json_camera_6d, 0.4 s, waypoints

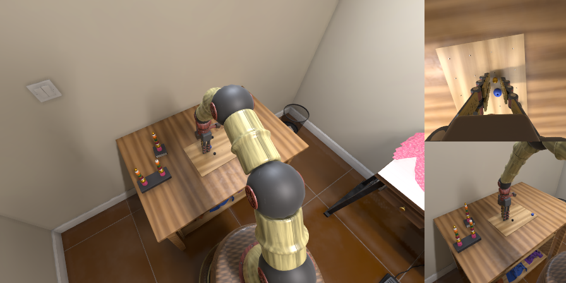R -44 38 1126, 0 58 81, -45 -73 52, 26. Base. Camera 977, 0 -58 -81
{"arm": {"position": [-0.044, 0.038, 1.126], "rotation": [-0.894, 0.363, -0.264, -0.449, -0.725, 0.522], "gripper": 0.026}, "base": [0.000, 0.000, 0.000]}

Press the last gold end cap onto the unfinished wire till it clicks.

{"arm": {"position": [-0.044, 0.041, 1.130], "rotation": [-0.894, 0.363, -0.264, -0.449, -0.726, 0.521], "gripper": 0.000}, "base": [0.000, 0.000, 0.000]}
